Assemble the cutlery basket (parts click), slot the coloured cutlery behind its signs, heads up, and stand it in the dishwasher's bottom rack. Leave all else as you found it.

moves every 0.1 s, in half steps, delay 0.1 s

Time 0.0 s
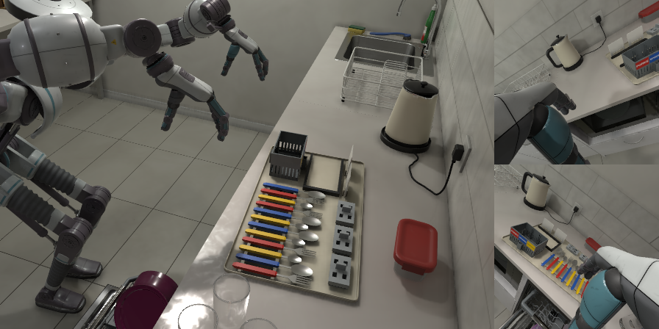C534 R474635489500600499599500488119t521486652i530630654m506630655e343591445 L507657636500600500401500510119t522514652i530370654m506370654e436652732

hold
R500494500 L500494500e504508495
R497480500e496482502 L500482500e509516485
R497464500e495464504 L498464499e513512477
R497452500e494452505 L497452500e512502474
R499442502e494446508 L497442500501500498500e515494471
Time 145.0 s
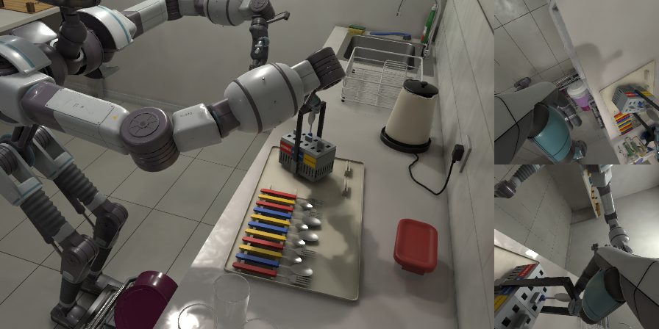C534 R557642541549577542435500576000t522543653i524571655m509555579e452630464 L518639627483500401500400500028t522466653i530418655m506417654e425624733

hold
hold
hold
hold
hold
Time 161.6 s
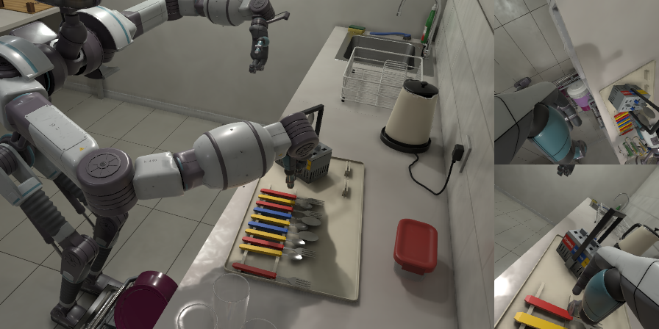C534 R544683505501600503538497593003t521541653i524576655m509554593e433643440 L518639627483500401500400500028t522466653i530418655m506417654e425624733

hold
R498512493
R494524485e492504491
R493536482
R494536485
R495532494
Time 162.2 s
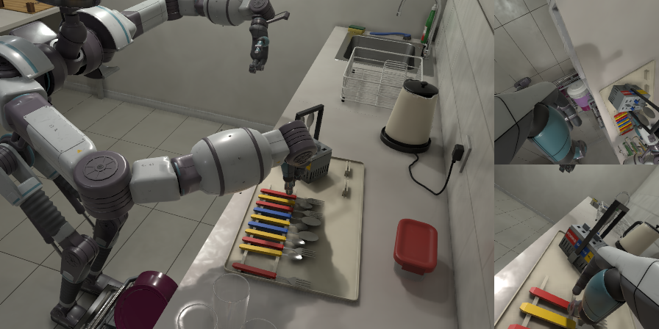C534 R543688503501600503538497593003t521541653i524576655m509554593e432644438 L518639627483500401500400500028t522466653i530418655m506417654e425624733

R500520500
R502514504
R502514507
R502512507
R502508504
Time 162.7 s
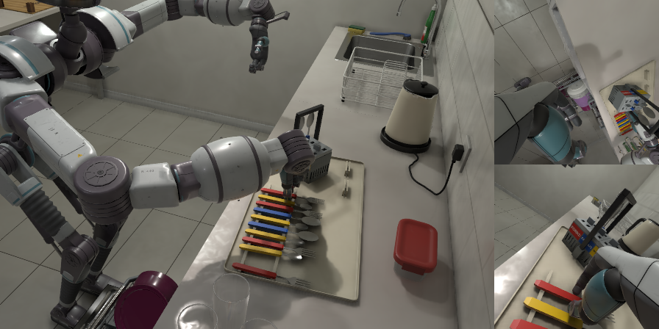C534 R543693503501600503538497593003t521541653i524576655m509554593e431647438 L518639627483500401500400500028t522466653i530418655m506417654e425624733

hold
Rt500503500i500497500
Rt500506500i500494500
Ri500493500
Rt500504499i500497499
R500504503t500506498i501495498m500500499
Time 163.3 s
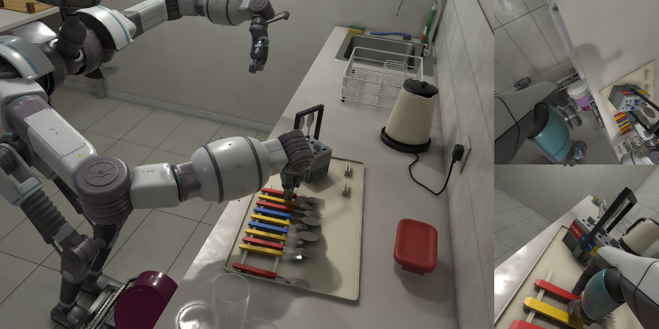C534 R543694503501600502538497593001t521542654i524573656m509554593e431648439 L518639627483500401500400500028t522466653i530418655m506417654e425624733

Rt501509497i502492497m500500497
Rt501512496i502490496m500499496
R499504502500500500500i501490497m500500496
Rm500500496
Rm500500496
